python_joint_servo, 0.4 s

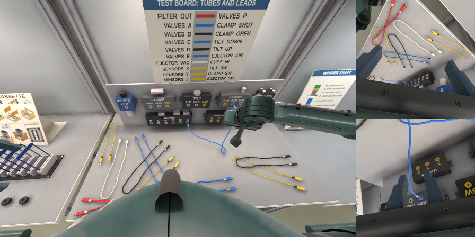R joints 78 62 -86 133 49 -89 90, 432 -252 216, 50 -17 -85, 32 95 0, 28. L joints 93 117 -84 122 112 -85 -56, 266 436 284, 19 -33 -92, 88 47 2, 110. Torso joints 499. Base. Head -3 45. Camera 110 -4 590, 71 -4 -71, -5 -100 0
right.servo_j([1.360, 1.079, -1.504, 2.317, 0.857, -1.552, 1.574])
right.gripper.move(0.028)
left.servo_j([1.624, 2.034, -1.458, 2.131, 1.952, -1.485, -0.977])
left.gripper.move(0.110)
torso.move(0.499)
base.move(0.000, 0.000, 0.000)
head.move(-0.051, 0.785)

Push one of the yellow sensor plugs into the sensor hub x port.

right.servo_j([1.358, 0.559, -1.677, 2.277, 0.833, -1.908, 2.216])
left.servo_j([1.625, 2.035, -1.460, 2.131, 1.952, -1.484, -0.979])
head.move(-0.053, 0.784)
